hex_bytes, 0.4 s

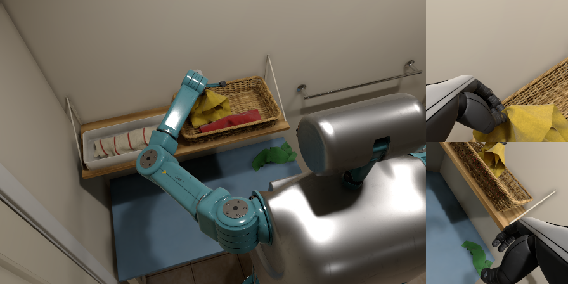R 319 958 737, 0 100 0, -57 0 82, 44, tips 15 17 124, 21 76 125, 4 77 125. L -68 835 888, 14 97 21, 28 16 -95, 0, tips 16 -42 123, 21 -57 125, 5 -55 124. Base. Camera 1386, -3 79 61, 100 3 0

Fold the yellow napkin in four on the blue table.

8008008008008008008A780080080080080080080080080088B8F95147A88DD7E4FFF800800800800800800800800800800800800
